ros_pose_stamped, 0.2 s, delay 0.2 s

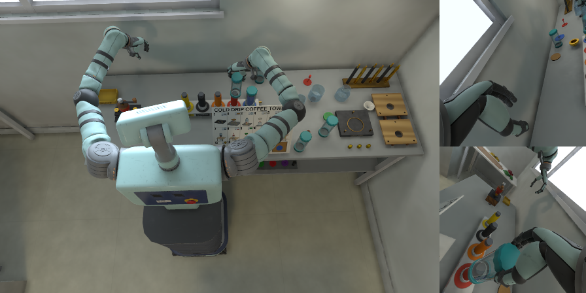R 539 -256 299, 1 0 -100, 40 92 0, 53, tips 13 6 105, 17 71 106, 4 72 105. L 651 194 359, 0 0 -100, -83 56 0, 40, tips 13 -13 105, 18 -66 105, 4 -65 105. Base. Camera -308 -159 1419, 40 0 -92, -3 -100 -1
right_pose: {position: {x: 0.5390, y: -0.2557, z: 0.2989}, orientation: {x: 0.205, y: 0.979, z: -0.002, w: 0.003}}
right_gripper: {position: 0.0527}
right_thumb: {thumb_x: 0.0127, thumb_y: 0.0059, thumb_z: 0.1047}
right_index: {index_x: 0.0171, index_y: 0.0709, index_z: 0.1055}
right_middle: {middle_x: 0.0038, middle_y: 0.0716, middle_z: 0.1053}
left_pose: {position: {x: 0.6512, y: 0.1941, z: 0.3590}, orientation: {x: -0.470, y: 0.883, z: 0.000, w: 0.001}}
left_gripper: {position: 0.0400}
left_thumb: {thumb_x: 0.0127, thumb_y: -0.0128, thumb_z: 0.1045}
left_index: {index_x: 0.0180, index_y: -0.0657, index_z: 0.1050}
left_middle: {middle_x: 0.0037, middle_y: -0.0652, middle_z: 0.1051}
base: {forward: 0.0000, left: 0.0000, turn_left: 0.000}

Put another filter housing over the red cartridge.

right_pose: {position: {x: 0.5387, y: -0.2552, z: 0.2378}, orientation: {x: 0.205, y: 0.979, z: -0.001, w: 0.003}}
right_gripper: {position: 0.0376}
right_thumb: {thumb_x: 0.0133, thumb_y: 0.0221, thumb_z: 0.1037}
right_index: {index_x: 0.0171, index_y: 0.0618, index_z: 0.1054}
right_middle: {middle_x: 0.0036, middle_y: 0.0652, middle_z: 0.1048}
left_pose: {position: {x: 0.6513, y: 0.1937, z: 0.3590}, orientation: {x: -0.470, y: 0.883, z: 0.000, w: 0.001}}
left_gripper: {position: 0.0402}
left_thumb: {thumb_x: 0.0128, thumb_y: -0.0126, thumb_z: 0.1046}
left_index: {index_x: 0.0181, index_y: -0.0656, index_z: 0.1059}
left_middle: {middle_x: 0.0037, middle_y: -0.0653, middle_z: 0.1051}
base: {forward: 0.0001, left: 0.0001, turn_left: 0.000}
